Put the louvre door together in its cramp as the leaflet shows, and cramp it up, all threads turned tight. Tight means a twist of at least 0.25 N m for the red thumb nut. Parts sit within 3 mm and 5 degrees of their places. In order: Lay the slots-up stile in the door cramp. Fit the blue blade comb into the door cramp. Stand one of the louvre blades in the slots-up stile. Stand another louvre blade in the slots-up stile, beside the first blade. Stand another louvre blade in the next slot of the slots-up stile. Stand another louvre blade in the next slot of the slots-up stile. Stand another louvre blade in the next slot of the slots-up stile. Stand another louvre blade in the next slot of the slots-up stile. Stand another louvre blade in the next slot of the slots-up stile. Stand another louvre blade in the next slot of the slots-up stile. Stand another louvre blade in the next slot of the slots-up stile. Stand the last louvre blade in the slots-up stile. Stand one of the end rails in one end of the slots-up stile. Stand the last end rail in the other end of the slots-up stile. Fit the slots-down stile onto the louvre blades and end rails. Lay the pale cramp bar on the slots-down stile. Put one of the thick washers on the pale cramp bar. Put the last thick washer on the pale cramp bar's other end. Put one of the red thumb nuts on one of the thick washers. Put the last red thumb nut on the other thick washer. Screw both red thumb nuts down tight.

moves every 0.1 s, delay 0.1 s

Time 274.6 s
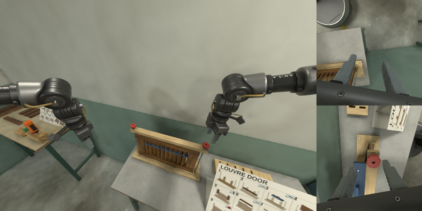C534 R568620339501600501504501400051e615526307 L414621334500600500419500558051e373533294

R493500497499457500500e498506504 L522498522501442500500e524498518
R496503498499467500500e499506504 L524497522501442500500e523502518
R498509499500481500500 L524498523501443500500e526498517
R499513499500491500500 L524498524500443500500e529499518
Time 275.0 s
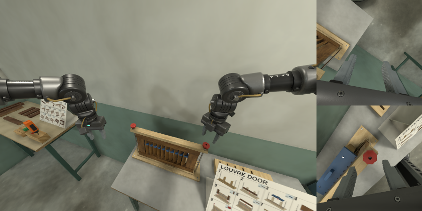C534 R565620338501600500559500419051e613527309 L423620342500600500401500486051e382531300

R500511499 L524498524500442500500e529502518
R500505500 L525498524500443500500e530501516
R500501500500500500500 L525499525501443500500e531503516
L526499525501443500500e534503516
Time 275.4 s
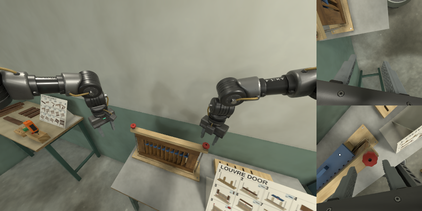C534 R565624338501600500565500424051e613529310 L433620351500600499438499421051e394532307

L526499525501442500500e535505516
L526499526500443500500e538503514
R500500500 L526500526500443500500e539506513
L526500526501443500500e540507512
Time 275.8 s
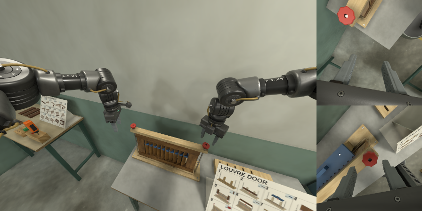C534 R565624338501600500565500424051e613529310 L443620361500600500510500400051e408533313

L525500525501443500500e541511512
L524500524501444500500e542510509
L522501522500443500500e542512507
L519500519501445500500e539511506
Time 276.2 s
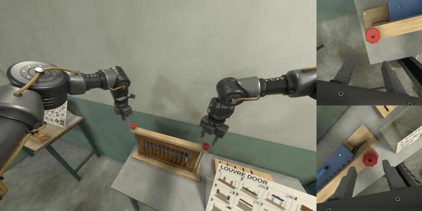C534 R565623338501600500565500424051e613529310 L453619371500600500575500434051e424536317

L513501514501453500500e529511504
L508503509501463500500
L503508504500478500500
L500512501500490500500
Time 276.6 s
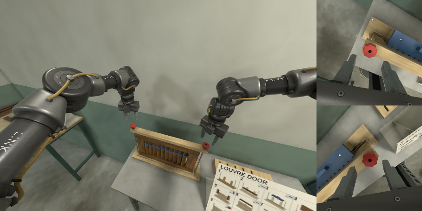C534 R565624338501600500565500424051e613529310 L458620377500600500600501493051e436541319

L499511500
hold
hold
hold
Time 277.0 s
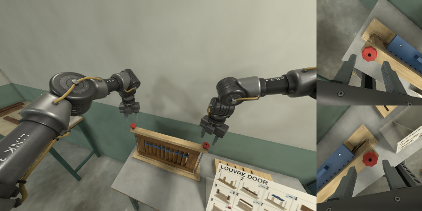C534 R565623338501600500565500424051e613529310 L459623377499600500600501502051e437544319

hold
hold
hold
R499500499
hold
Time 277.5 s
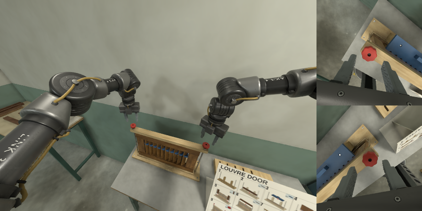C534 R565623338501600500565500424051e613529310 L459623377499600500600501501051e437544319

hold
hold
R501509500500500500495 L500510500500500499496
R502519500 L500520500
R502526500 L500527500
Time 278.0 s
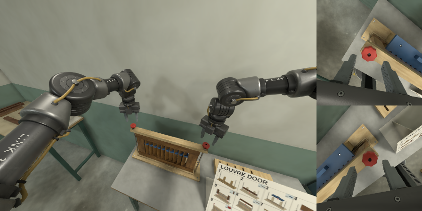C534 R565624338501600501565500424049e613529310 L459624377500600500600500501051e437544320

R501525501 L500525501
R501521500500500501500 L500521500
R500516499 L500515500
R500509499 L500508499
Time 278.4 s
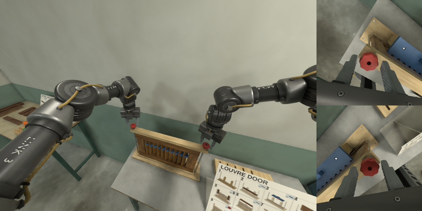C534 R565634338501600500565500424046e613536312 L459634377500600500600500501047e436550320

hold
hold
hold
R500500500500500500460 L500500500500500500460
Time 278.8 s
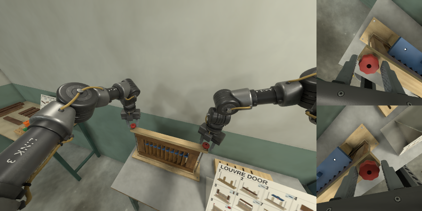C534 R565636338500600500565500424046e613537313 L459636377500600500600500501047e436552321

R500500500500500500460 L500500500500500500460
R500500499500500500460 L500500500500500500460
L500500500500500500466
R499499500500499500466
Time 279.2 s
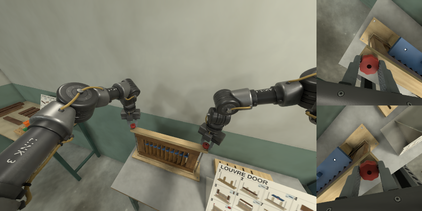C534 R566636338500600500565500424034e613537313 L459636377500600500600500501034e436552321

hold
R499499500500504500500 L500500500501504500500
R499500500500524500500 L500501500501523500500
R499501500500546500500e500501501 L500501500500544500500
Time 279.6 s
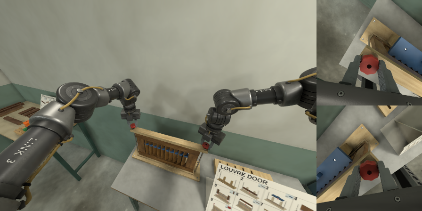C534 R565636338500600500562500422033e613537313 L459636377500600500600500497033e435552321

R499501500500560500500 L500501500500558500500
R499501500500563500500 L500502500500562500500e499493499
R499501500500564500500 L500502500500563500500e497496499
R499501500500564500500 L499502500500563500500e498500500
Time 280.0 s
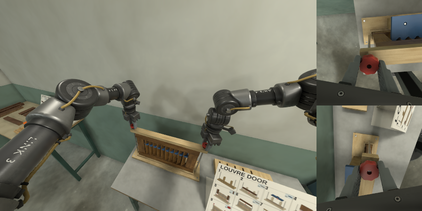C534 R565636338500600500480500402033e614539314 L459636377500600500563500423033e435549320

R499501500500564500500 L499502500500562500500e499501500
R499501500500563500500 L499502500500562500500e499501500
R499501500500564500500 L499502500500562500500e499502500
R499501501500564500500 L499502500500562500500e499500500
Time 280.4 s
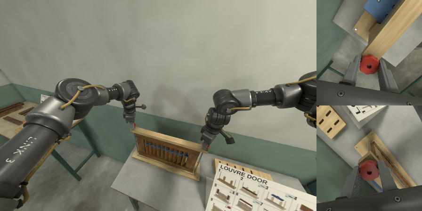C534 R565636338500600500419500441033e614540314 L459636377500600500496500400033e436548320

R499501501500564500500 L499502500500562500500e499500500
R499501501500564500500 L499502500500563500500e499500500
R499501501500564500500 L499502501500563500500e499504501
R500501501500564500500 L499502501500562500500e500504501
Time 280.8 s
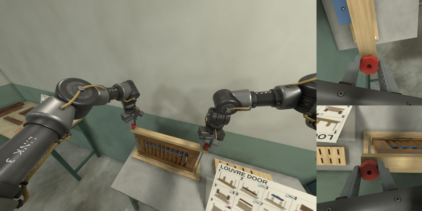C534 R565636338500600500402500521033e615542314 L459636377500600500424500435033e436548320

R500501501500565500500 L499502501500563500500e500501500
R500501501500564500500 L499502501500562500500e500501500
R500501501500564500500 L499502501500563500500e499501500
R500501501500564500500 L499502501500562500500e498500500
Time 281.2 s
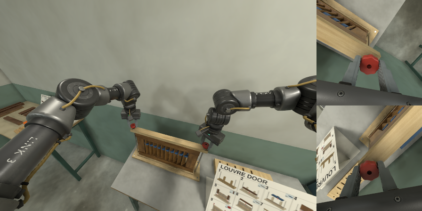C534 R565636338500600500452500588033e616544314 L459636377500600500401500513033e436549321

R500501501500564500500 L499502501500562500500e500500500
R500501501500564500500e500498500 L500502501500562500500e500501500
R500501501500564500500e498494500 L500502501500563500500e500501500
R500501501500564500500 L500502501500563500500e499501500
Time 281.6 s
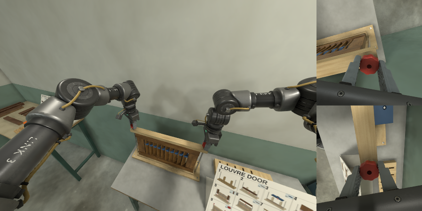C534 R565637338500600500543500590033e616544314 L459636377500600500451500587033e436549321

R500501500500564500500 L500502501500563500500e499501500
R501501500500564500500 L500502501500562500500
R500501500500564500500e502503500 L500502501500562500500
R500501500500561500500 L500502501500559500500
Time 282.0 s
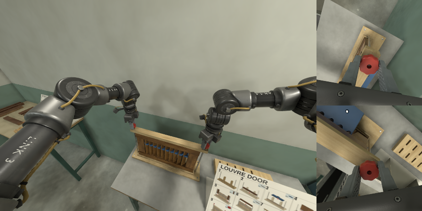C534 R565636338500600500593500537033e616545314 L459636377500600500521500598033e436548320

R500501500500541500500 L500502500500540500500
hold
L500502500500504500500
hold
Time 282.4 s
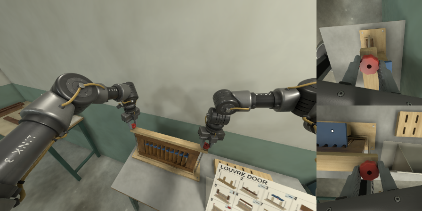C534 R565637338500600500600500491033e616546314 L459636377500600500562500578033e437544320

hold
R500501500500500500513 L500502500500499500513
hold
hold
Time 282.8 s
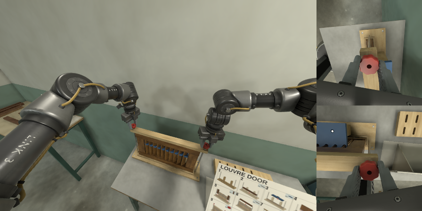C534 R565637338500600500600500491034e616546314 L459636377500600500563500578034e437544320

hold
L500499500
hold
R500499499500487500500 L500499500500487500500
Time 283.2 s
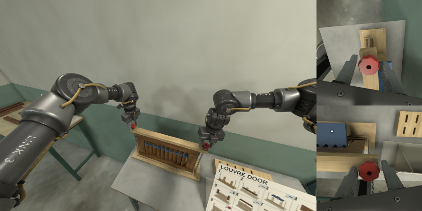C534 R565637338500600500600500491046e616546314 L459637377500600500562500578046e437544319

R500500499500465500500 L500500500500465500500
R500500500500446500500e498495500 L500500500500446500500e498516503
R500500500500438500500 L499500500500438500500
R499500501500436500500 L499500500500436500500
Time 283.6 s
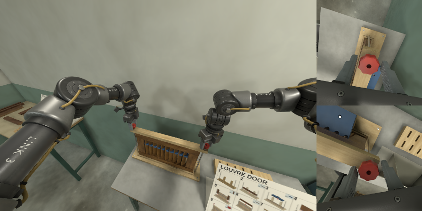C534 R565637338500600500592500538046e616546314 L459637377500600500518500598046e436547320

R499500500500436500500e499495500 L499500500500436500500
R500500499500436500500 L500500499500436500500
R500499499501436500500 L500500499500436500500e503507500
R500500499500436500500e498495500 L500501499500437500500e502502500
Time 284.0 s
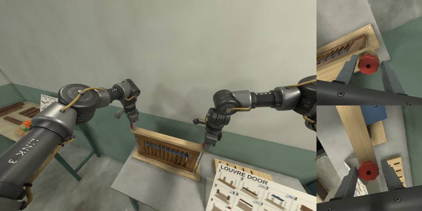C534 R565637338500600500532500595046e616544314 L459637377500600500438500578046e436553321

R500500500500436500500 L500500500500437500500e500500500
R500500500500436500500 L500499500500437500500e500498500
R499500500500436500500 L499500500500436500500
R499499500501437500500 L499499500500437500500e499501500
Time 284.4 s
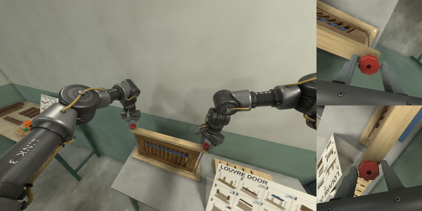C534 R565637338500600500450500587046e615542314 L458637377500600500400500506046e436554321

R500499500501436500500 L500500499500436500500e498500500
R501500499500436500500 L500500499500436500500e500497499
R500500499500437500500e496493500 L500500499500436500500e499498500
R500500500500436500500 L500500500500436500500e499499500
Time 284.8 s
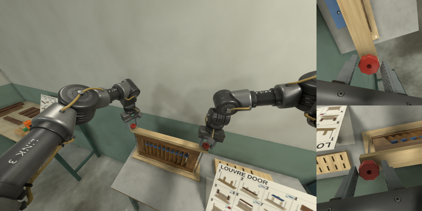C534 R565637338500600500402500520046e614540314 L458637377500600500429500429046e436553321

R500499500500436500500 L500500500500436500500e499498500
R500500500500436500500e502503500 L500500499500436500500
R500500500500437500500 L500500499500437500500e499501500
R500501500500437500500 L500500500500437500500e500501500
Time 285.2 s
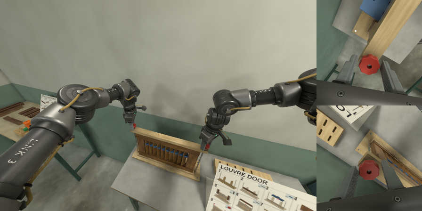C534 R566637338500600500420500440046e614538314 L459637377500600500506500400046e436554321

R500500500500436500500 L500500500500436500500e499499500
R500499500500436500500 L500499500500436499500e498499500
R500499500500436500500 L500500499500437499500e498500500
R500500500500437500500e504507500 L500500500500437500500e501499500
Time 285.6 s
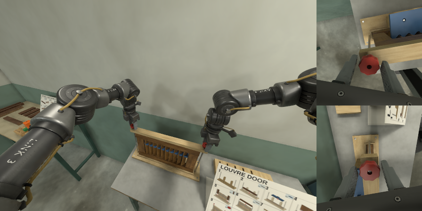C534 R565637338500600500492500400046e613538314 L459637377501600500579500438046e435554321

R500500500500437500500 L500500500500436500500e501501500
R501500500500449500500 L500499500500449500500
R500500500500471500500 L501500500500471500500
hold
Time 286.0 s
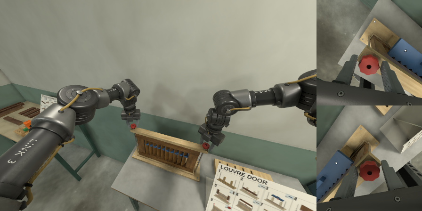C534 R565637338500600500562500421046e614539314 L459637377500600501600500508046e435554321

hold
R500499500500500500500
hold
hold
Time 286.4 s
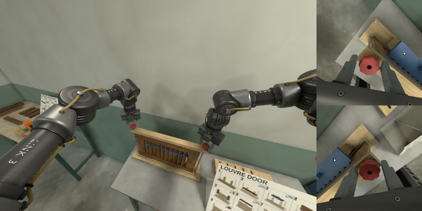C534 R566637338500600500564500423046e614539314 L459637377500600501599500512046e436555321

hold
hold
R499500500500500500460 L499500500500500500460
R499500500500500500460 L499500499500500500460
R499500499500500500460 L500500499500500500460
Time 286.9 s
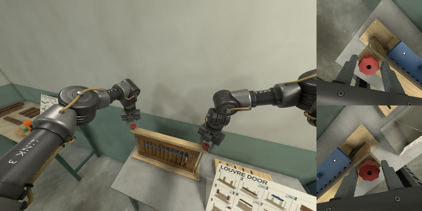C534 R565637338500600500564500423044e614539314 L459637377500600501599500511046e436555321

R500500499500500500463 L500500500500500500460
L500499500500500500466
hold
R499500500500513500500 L500499500500512500500e501493499
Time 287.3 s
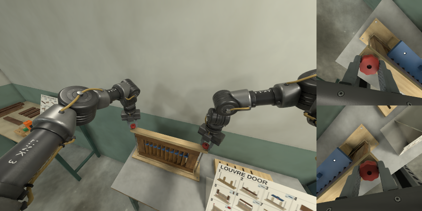C534 R565637338500600500564500423033e614539314 L459637377500600500599500511033e435555321

R499500500500535500500 L500499500500534500500
R499500500500554500500 L500499500500554500500
R499500500500562500500 L500500500500562500500
R499500500501564500500 L500500500500563500500
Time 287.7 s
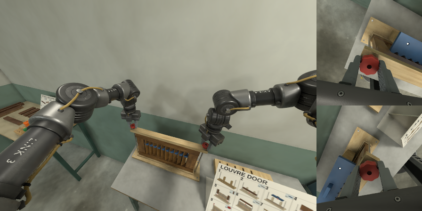C534 R565637338500600500532500405033e614540314 L459637377500600500597500474033e435552321

R499500500501565500500 L500500500500563500500e501494499
R499500500500565500500 L500500500500563500500e501500500
R499500500500565500500 L500500500500563500500
R499500500501564500500e501503500 L500500500500563500500e502501500
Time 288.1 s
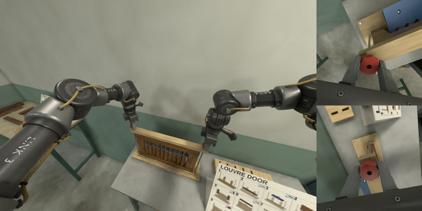C534 R565637338500600500450500414033e615543314 L459637377500600500545500411033e435549320

R499500501500564500500 L500500500500563500500e502501500
R499500501500564500500 L500500500500563500500e501502500
R499500501500565500500 L500500500500563500500e503500500
R499500501500564500500 L500500500500563500500e501499500
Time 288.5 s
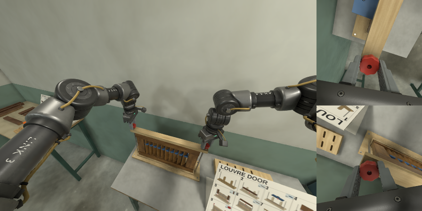C534 R565637338500600500402500481033e616544314 L459637377501600500464500407033e435549320

R500500501500564500500 L500500500500563500500e501499500
R500500501500564500500 L500500500500563500500e501500500
R500500501500564500500e498495500 L500500500500564500500e501502500
R500500501500565500500 L500500500500564500500e500501500
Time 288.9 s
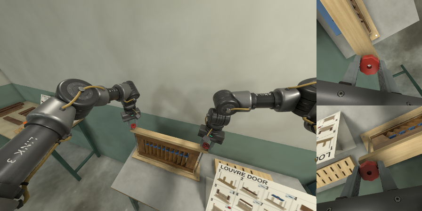C534 R565637338500600500420500560033e617546314 L459637377500600499407500463033e436549320

R500500501500564500500 L499500500500563500500e500500500
R500500501500564500500 L499500500500563500500e499500500
R501500501500563500500 L499500500500563500500e499500500
R501500501500565500500 L499500500500564500500e499500500
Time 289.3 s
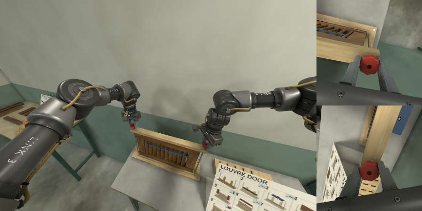C534 R565637338500600500493500600033e616545314 L459637377500600499411500545033e436549320

R501500501500565500500e500499500 L499500500500563500500e499499500
R501500500500564500500e497493500 L499500500500563500500e498499500
R501500500500564500500 L499500500500563500500e498499500
R501500500500564500500 L500500500500563500500
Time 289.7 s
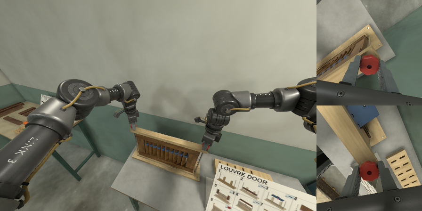C534 R565637338500600501570500571033e616545314 L459637377500600500474500597033e436549320

R500500500500564500500 L500500501500563500500
R500500500500551500500e501502500 L500500501500551500500
R500500500500529500500 L499500500500529500500
hold
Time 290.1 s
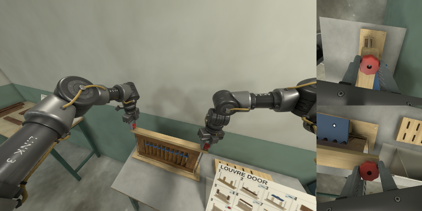C534 R565637338500600501600500499033e616546314 L459637377499600500551500586033e437546320

hold
hold
R500500500500500500513 L500500501500500500513
hold
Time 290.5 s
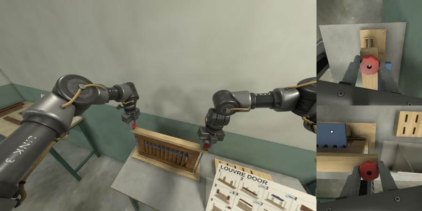C534 R565637338500600501600500490033e616545314 L459637377500600500558500581033e437545320

hold
L500500499
hold
hold
R500500499500487500500 L500499500500487500500
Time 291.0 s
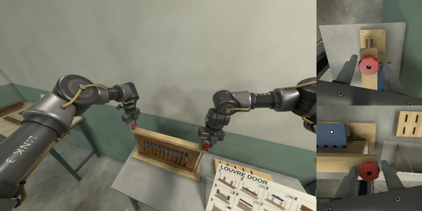C534 R565637338500600500600500490046e616545314 L459637377500600500558500581046e437545320

R500500500500465500500 L500500500500464500500
R500500500500446500500 L500500500500446500500
R499500500500438500500e498494500 L499500500500438500500
R499499500500436500500 L499500500500436500500
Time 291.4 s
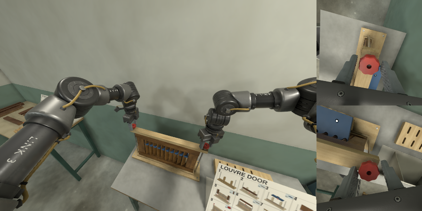C534 R565637338500600501596500528046e616545314 L459637377500600500523500597046e437548320

R500499500500436500500 L499500500500436500500
R500500499500436500500e497495500 L500500499500436500500
R500500499500436500500 L500500499500437500500e499507501
R500500499500437500500 L500500499500437500500e499502500
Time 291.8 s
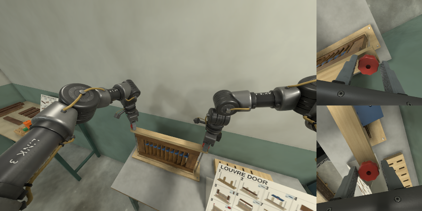C534 R565637338500600500542500591046e616543314 L459637377500600500442500581046e437553321

R499500500500437500500 L499500500500437500500e499500500
R500500500500436499500 L500500500500436500500e500501500
R500499500501436500500 L500500500500436500500e499500500
R500500499500436500500 L500500500500437500500e499500500
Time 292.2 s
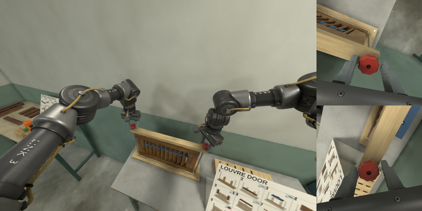C534 R565637338500600500461500592046e614541314 L458637377500600499401500511046e436554321

R500499499500437500500 L500499499500437500500e500499499
R500500500500436500500 L500500499500436500500e500498499
R500500500500436500500 L500500499500436500500
R500499500500436500500e501501500 L500499500500436500500e499499500
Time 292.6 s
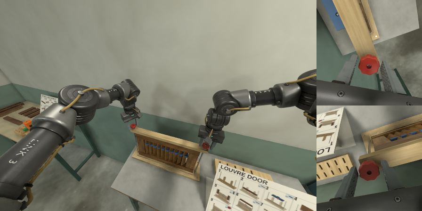C534 R565637338500600500405500532046e614539314 L459637377501600500426500433046e436554321

R500500500500437500500 L500500500500437500500e500499500
R500500500500437500500e502504500 L499500500500437500500e500497500
R500500500500436500500 L501500499500436500500e498499500
R500500499500436500500 L500500499500436500500e498499500
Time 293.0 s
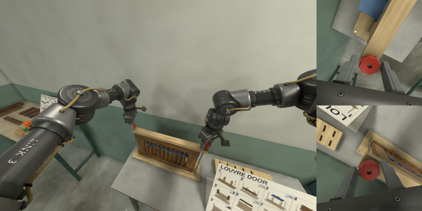C534 R565637338500600500413500450046e614539314 L459637377500600500501500400046e435554321

R500500500500437500500 L500499499500437500500e500500500
R500499500500437500500e501500500 L499499500500437500500e501501499
R500499500500437500500 L500500500500437499500e500502500
R500500500500436500500e503505500 L500500500500436499500e500500499
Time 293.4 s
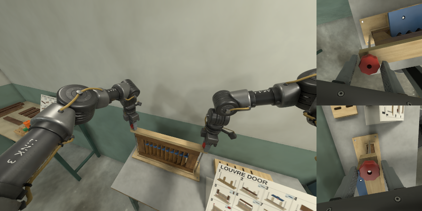C534 R565637338501600500480500402046e613539314 L459637377500600500575500434046e435554321

R500500500500436500500 L500500500500436500500e501500500
R500500500500449500500 L500500500500449500500
R500500500500471500500 L500500500500471500500
R500500500
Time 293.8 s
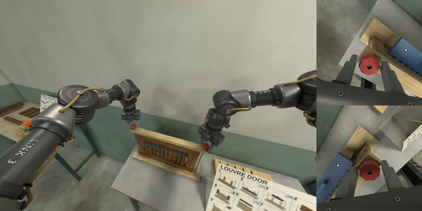C534 R565637338500600501561500421046e614540314 L459637377500600501599500513046e435555321

hold
hold
R500500499500500500460 L501500499500500500460
R500500499500500500460 L501500499500500500460
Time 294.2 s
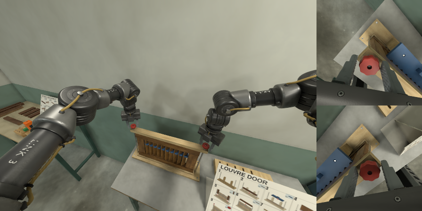C534 R565637338500600501564500423046e614540314 L459637377500600500599500517046e436555321

R500500500500500500460 L500500500500500500460
R500500500500500500460 L499500500500500500462
hold
hold
